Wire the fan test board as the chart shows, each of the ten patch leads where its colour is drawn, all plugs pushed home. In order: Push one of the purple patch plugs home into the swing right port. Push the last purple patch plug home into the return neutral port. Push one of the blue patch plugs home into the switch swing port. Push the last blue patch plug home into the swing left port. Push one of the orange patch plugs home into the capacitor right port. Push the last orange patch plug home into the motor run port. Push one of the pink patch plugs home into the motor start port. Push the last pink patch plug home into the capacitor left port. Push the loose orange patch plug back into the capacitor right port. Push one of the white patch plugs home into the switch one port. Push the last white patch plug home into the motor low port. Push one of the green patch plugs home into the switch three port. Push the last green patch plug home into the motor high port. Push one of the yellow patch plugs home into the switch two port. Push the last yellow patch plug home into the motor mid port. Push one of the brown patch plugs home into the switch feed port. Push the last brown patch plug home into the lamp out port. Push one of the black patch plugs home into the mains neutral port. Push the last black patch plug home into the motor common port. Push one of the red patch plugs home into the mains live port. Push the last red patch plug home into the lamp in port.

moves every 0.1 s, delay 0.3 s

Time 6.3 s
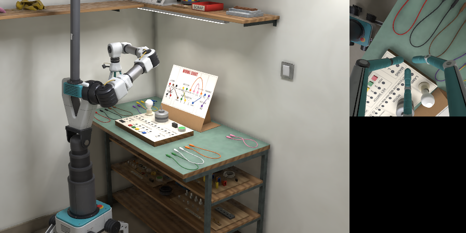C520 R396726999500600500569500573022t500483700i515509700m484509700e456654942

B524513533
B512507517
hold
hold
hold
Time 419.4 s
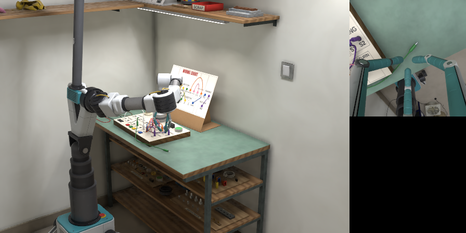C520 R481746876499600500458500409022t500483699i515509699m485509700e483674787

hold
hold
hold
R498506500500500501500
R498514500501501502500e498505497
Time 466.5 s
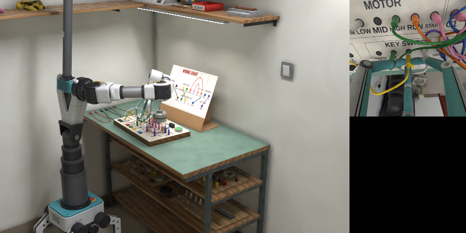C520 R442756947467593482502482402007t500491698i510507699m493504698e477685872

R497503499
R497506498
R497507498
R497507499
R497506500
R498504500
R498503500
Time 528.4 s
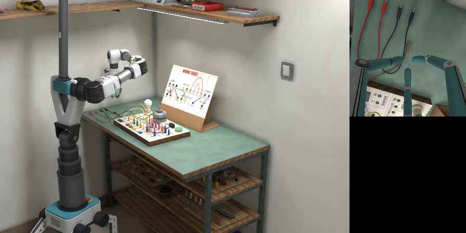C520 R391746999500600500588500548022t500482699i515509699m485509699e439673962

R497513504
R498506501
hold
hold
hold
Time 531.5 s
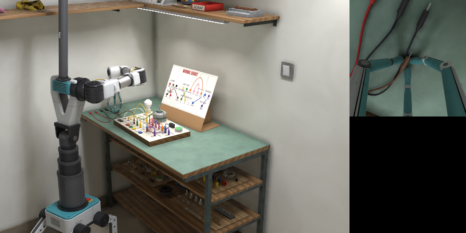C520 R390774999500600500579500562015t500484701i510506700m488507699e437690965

Rm504497500
Rm505496500
Ri498498499m502498499
Rt500507498i492495497m508495497
Rt500508497m508495496
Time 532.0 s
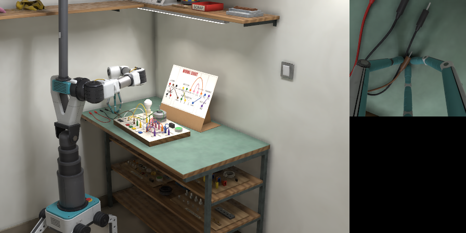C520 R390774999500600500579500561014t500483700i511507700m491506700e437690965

hold
hold
hold
hold
R499498500t500509498i494495498m506494497
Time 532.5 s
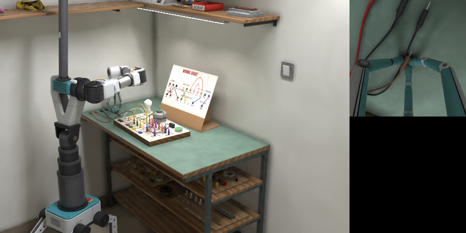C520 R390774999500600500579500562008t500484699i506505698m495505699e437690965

R499494500i493494497m507493497
R499487500t500510498m508493497
R499481500t500510497
R498479500m508493496
R498481500
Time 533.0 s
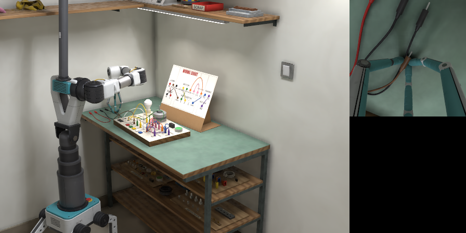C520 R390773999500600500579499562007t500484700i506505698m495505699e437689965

R498487500
hold
hold
hold
R499494498500503500500t500510497i492494497m508493496
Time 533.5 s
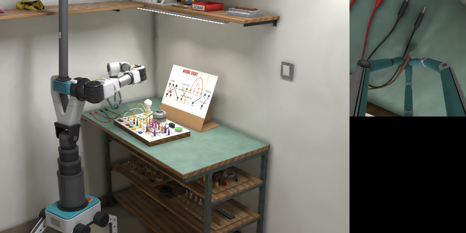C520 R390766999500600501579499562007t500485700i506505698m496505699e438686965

R500487496500507500500t500511496i491493496m509492495
R501477493500516500500
R502468491501526499500
R502459489502538499500
R503452487502548499500
R504450483502555499500e509466485
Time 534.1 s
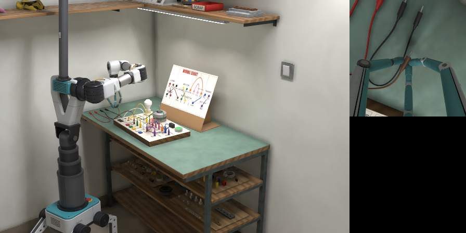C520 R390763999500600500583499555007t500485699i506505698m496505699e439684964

R505453479502560499500
R507461473503562500500
R509469467504563500500
R513479460504564500500
R514488454504564501500
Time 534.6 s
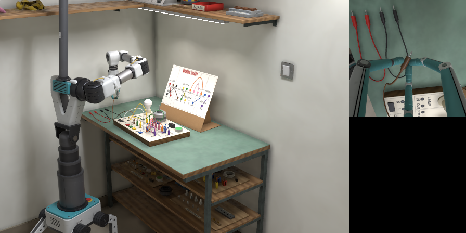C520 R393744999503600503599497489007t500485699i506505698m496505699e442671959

R515494450504564501500e527484461
R516498447505563501500e526484458
R517498446505563501500
R517499446506563502500
R517500446506563502500
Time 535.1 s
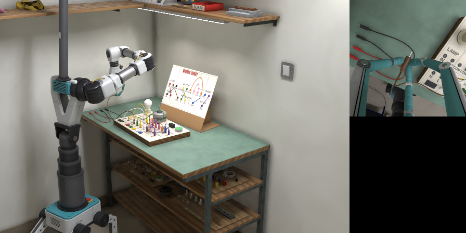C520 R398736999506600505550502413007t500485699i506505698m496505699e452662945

R517500446506561502500
R516501446505555502500e519493451
R515505447505547502500e518496450
R512513449504536502500
R508522451502526501500
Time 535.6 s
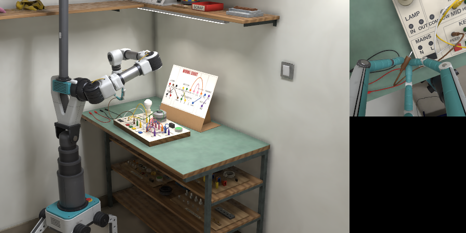C520 R407736993509599508461511409007t500485699i506505698m496505699e463656925

R502534456501515501500
R497542461500508500500
R492544467
R490540473e506516497
R491532480
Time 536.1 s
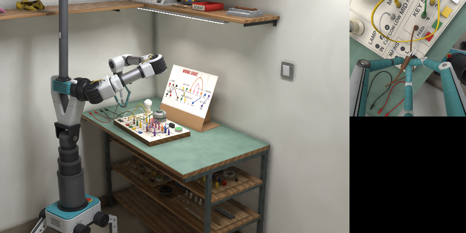C520 R413742972511599509420514441007t500485699i506505698m496505699e470657907

R493522487
R495512492
hold
hold
hold
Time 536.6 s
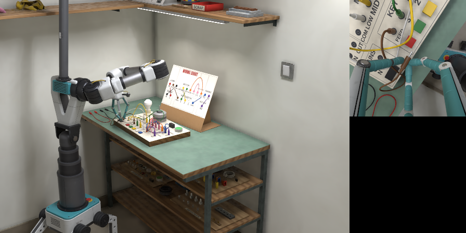C520 R410759961512599508419514443007t500485699i506505698m496505699e472664906

hold
hold
hold
hold
R496504501497501497500
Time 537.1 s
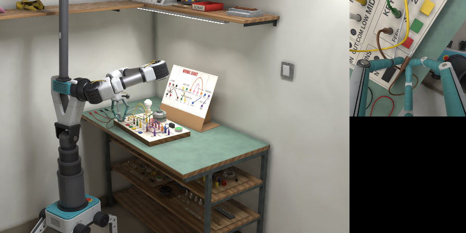C520 R410760960511599508419514443007t500485699i506505698m496505699e472664907

R494509502494502495500t500508498i493494496m506493497
R493514503491503493500t500506498i495495497m504495498
R493515503490503493500t500505499i497496498m502495499
R494512503489503491500t500505499i498497499m502496499
R494508503487503489500t500505499i499497499m501497499
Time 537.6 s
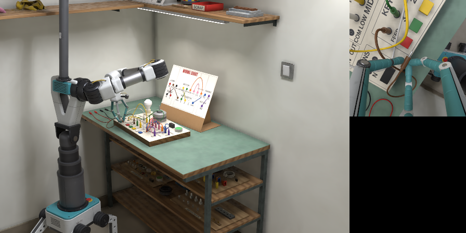C520 R409762960515599504419514444007t500485699i505505698m495505699e471664912

R495505505483504486500t500504499
R495504506480504484500i499498500e461502563
R495505506477505482500i500498500m500498500e457507563
R495505506477505482500e453512560
R495506505477506482500
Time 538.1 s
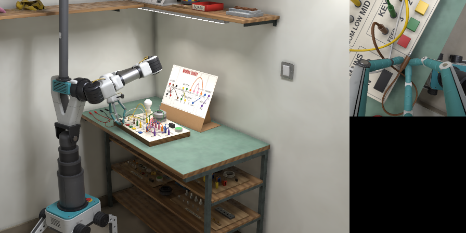C520 R408766960530594484418516445008t500484700i506505698m495505699e461664933

R496506504477506482500
R497507504477506482500
R497507503477505482500
R498506503481505485500i500498500e460523531
R498505502486504488500e465512523
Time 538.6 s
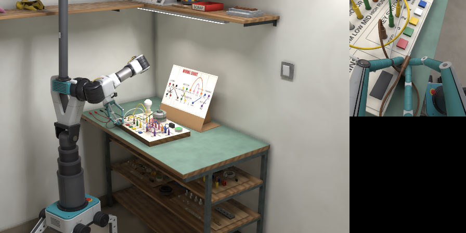C520 R408766961550572451419520445008t500484699i507506699m495505699e441668959

R499503501492502493500e476504514
hold
R500500499
hold
hold
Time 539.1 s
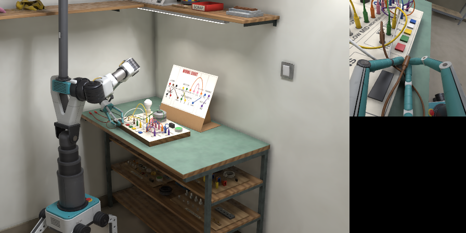C520 R407767961558548434420523445008t500485700i508506699m496504698e425676971

hold
hold
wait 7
R499498499t500505499i496497498m501497499
R499496499499500500500t500510497i490493496m507494497
R498491499498498503500t500516495i483489492m515490493
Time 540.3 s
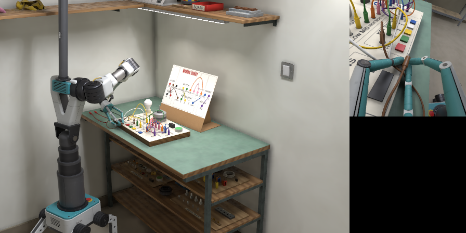C520 R408767961558548434420522445008t500485700i508506699m496504699e424676972

R498486499496496507500t500512495i487491494m512491494
R498480500493492514500t500512496e507484493
R499475501489488519500e507474490
R500470502486483526500e508468487
R500467502483480530500e509465484
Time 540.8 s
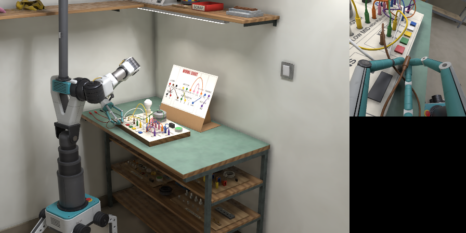C520 R407763961558549435421514441005t500487699i506506699m497504698e426674970

R500466502482477534500e513465480
R501466503482476535500t500513496i486490494m512491494e511465479
R503466505482474535500t500515495i484489493m514490493e514469477
R506467508483473534500t500516495i482488492m516489492e514473477
R507470510483472534500t500517494i482487491m517488491e515477477
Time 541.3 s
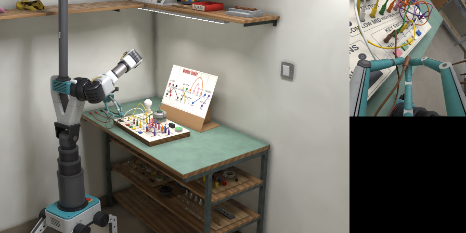C520 R408752962553558438441472424005t500486699i506506699m497504698e429662965

R510473512484472534500e514481478
R513477515485471533500m517489491e516487479
R516481518486470533500t500514495i485489493m514491493e513488481
R518485520486468532500t500511496i488491494m511492495e516496483
R519489522487467532500e519504485
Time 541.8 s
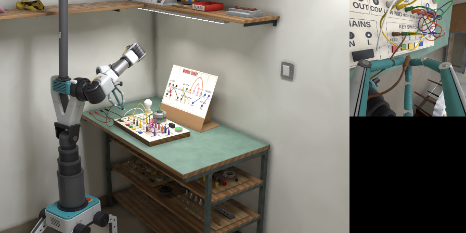C520 R410740966545568442498436423004t500487699i506506699m497503698e435650955

R520493522488466531500e517505487
R521496523489466531500e515504488
R521497524490465530500e515508490
R520498524491464530500e517513491
R521500524492464530500e518517492
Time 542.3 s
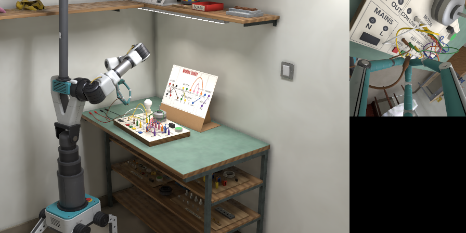C520 R418736975536577447561437451005t500487699i506506699m497503698e442648948

R521502523492463529500e511509494
R520506522493464528500e510510495
R519512521495465526500e510515498
R517521519496470522500e512523500
R515530517497475518500e510527504
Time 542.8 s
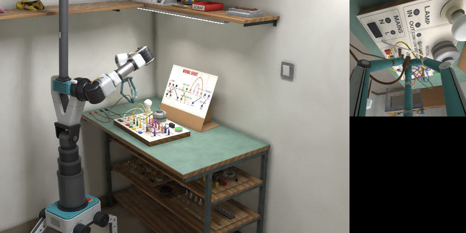C520 R427736986526584453596470501005t500487699i506506699m497503698e448652944

R511534513498482512500
R508534510499488507500
R504529506500494504500
R501523503i489490494m512493494
R499513501
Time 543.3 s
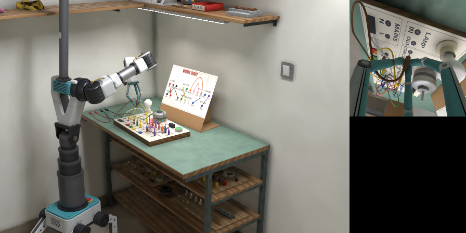C520 R434748994519588457592499538005t500487699i506506699m497503698e452660945

R499506500
hold
hold
hold
R499501498
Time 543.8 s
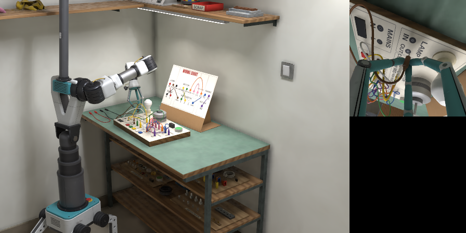C520 R435756995518589457591502542005t500487699i506506699m497503698e453666946

R499503496
R499507493
R500509491
R500510492
R500509493
R499507496
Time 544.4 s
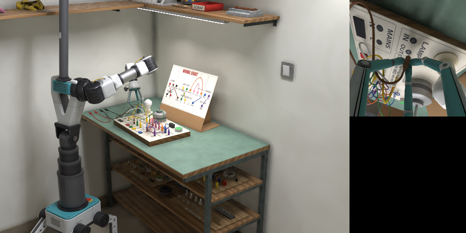C520 R435757994518589457591502542005t500487699i506506699m497503698e454666946

R499506498
R499504500
R499503500
Rt500512496i487489494m513492494
Rt500514495i485488493m515491493
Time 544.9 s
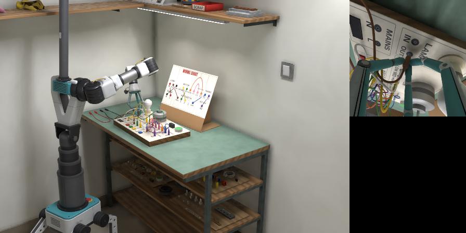C520 R435761992518589457591501542005t500487699i506506698m497503698e455668945

Rt500516495i483487492m517490492
Ri482487491m518490491
Ri482486491
hold
R499502500
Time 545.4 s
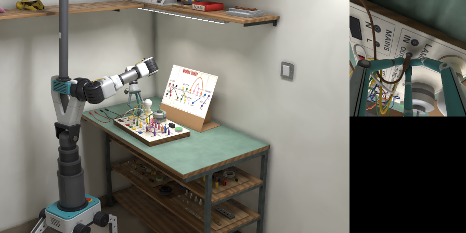C520 R435762992518589457591502542004t500487699i506506698m497503698e455669945

R499503499501500500500
R499504499503500501500
R500505498507500503500
R501505496511500504500
R501503495514500505500e520497469
R500502496513500505500
R499502498510500505500
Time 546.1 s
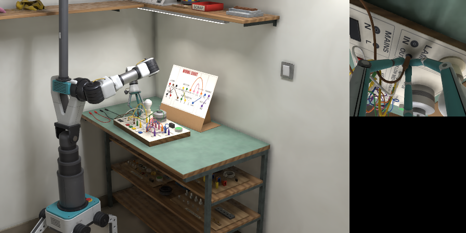C520 R435763992516591461591502542004t500487699i505506698m497503698e457669943

R499502499506500503500
hold
hold
hold
R499501500t500508497i492493496m509495496
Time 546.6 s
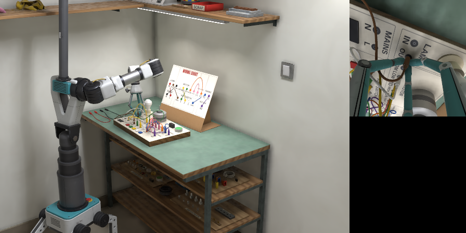C520 R436763992510596475591501542004t500487699i505506698m497503697e463668932

R499499500501500500500t500501500i500500501m501500500
R499493499508500503500t500499500i501500500m499500500
R498486497515500506500t500498500i501500500m499501500
R498480495519500508500i501500499
R497478495519500508500
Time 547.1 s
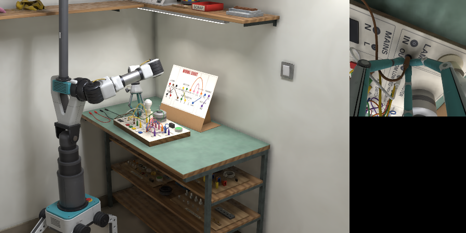C520 R435763992510597476591501542006t500486699i506507699m496504698e464668931

R498485497513500505500
Rt500501500
Ri503500501m495502501
Rt500501501i501498502m498499502
Rt500503501i499497501m501498501
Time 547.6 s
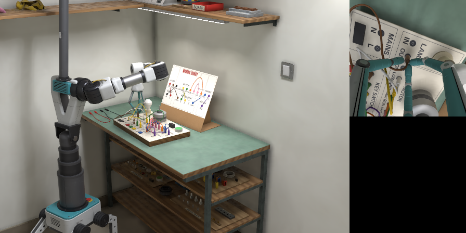C520 R435757992500600500591500542009t500485699i508507698m495505698e471667914

R498499500t500504500i497497500
Rt500505500i495497500m504497500
Rt500505500m504498500
Rt500501500i499500500m501500500
Rt500506498i493496497m507496497
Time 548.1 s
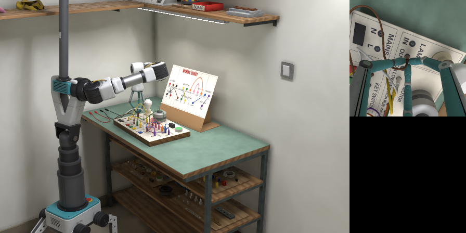C520 R435757992500600500591500542004t500489699i507504700m495503700e471667913

Rt500510496i487492494m513492494
hold
R499501500
R499503500
R499507500
R499511499
R500514499
R500517499
R500518499
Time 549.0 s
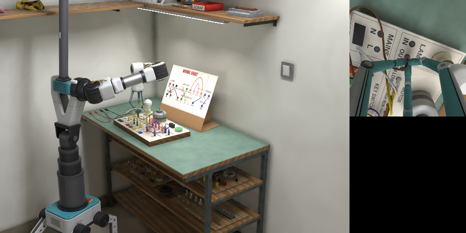C520 R435757992500600500591500542001t500491699i505504699m496503699e471668913

R500517499
hold
R499513499
hold
hold
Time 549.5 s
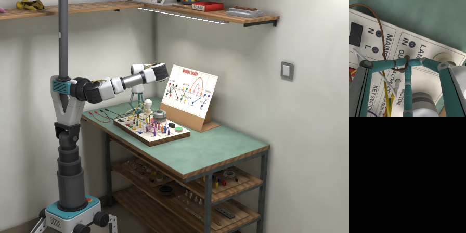C520 R435759992500600501591499542001t500490699i505504699m496503698e472669913

R499510499t500509498i490493496m510493497
R499507499t500508498m509494498
R499502499i491493497e501498499
R499497499m508494498
R499493499t500504499i496496498m504497499
R498487499t500498500i504501499m495502500
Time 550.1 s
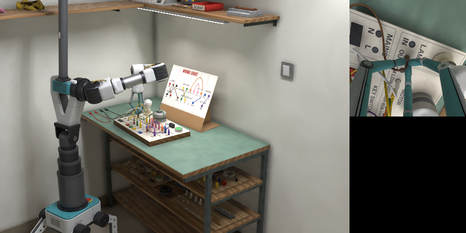C520 R435759992500600501591499542001t500490699i505504699m497503698e472669913

R498479499t500493500i509504500m489505500
R498470500t500493500i510504500m488506500
R498462499
R499454500t500499500m498501500e496481493
R499446500
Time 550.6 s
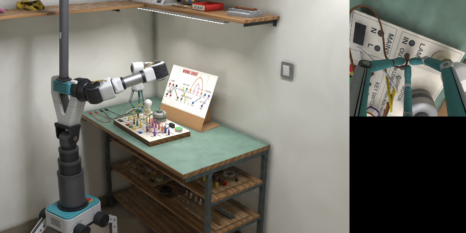C520 R435755992500600500591500542014t500485699i511507699m489506699e471667912

R498444500
R498453500
R498465500
R499480500
hold
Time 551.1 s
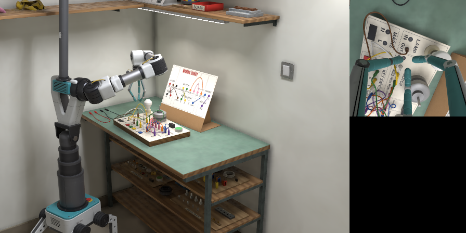C520 R435734992500600501591500542022t500482700i515509699m485508699e469659910

hold
hold
R493499505
R487499511
R477500521500499500500e491496524
R468500531500498500500e486495535
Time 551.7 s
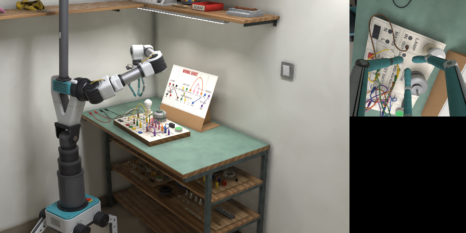C520 R435727992500600500591500542022t500482700i515509699m485508699e468656910

R457501541500496500500e479495548
R449501549500495500500e472498558
R444502555500493500500e467499560
R442501557501492500500e460501563
R442501557501491500500e456502560
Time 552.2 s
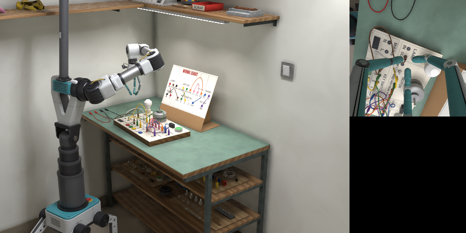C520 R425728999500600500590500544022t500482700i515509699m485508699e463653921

R442501557501491500500
R443502556501491500500
R444505555501491500500
R449514550501491500500
R455525544501491500500
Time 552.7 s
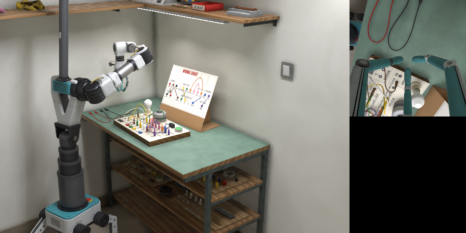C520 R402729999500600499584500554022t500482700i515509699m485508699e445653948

R463539536501492500500
R470549528501493500500
R478553520501495500500e477530520
R484550515501496500500e482527515
R489539510e489523509
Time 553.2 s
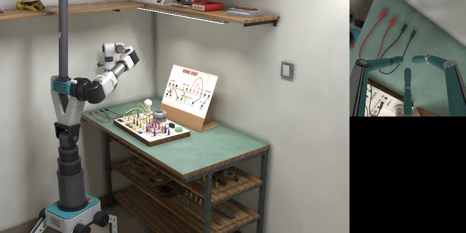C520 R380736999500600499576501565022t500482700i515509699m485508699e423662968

R492528506
R496516503
hold
hold
R499499499
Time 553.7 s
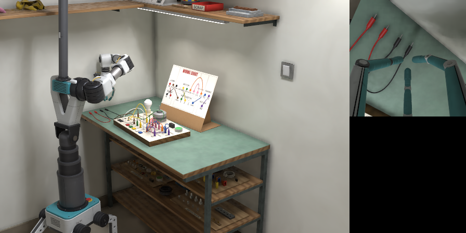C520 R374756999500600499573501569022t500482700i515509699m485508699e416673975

hold
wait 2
R499506499501500499500
R499515499502500499500
R498527499504500499500
R498534499504500499500
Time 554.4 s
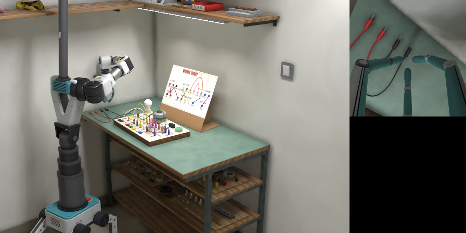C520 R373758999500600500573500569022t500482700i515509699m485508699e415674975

R499534499504500499500
R499529500
R499519501
R498511500
R499505499
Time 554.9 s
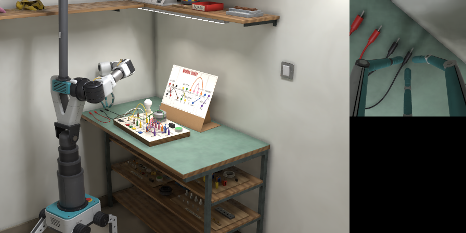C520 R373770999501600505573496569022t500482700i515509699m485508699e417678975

hold
hold
hold
hold
Rt500504500i496498500m503498500
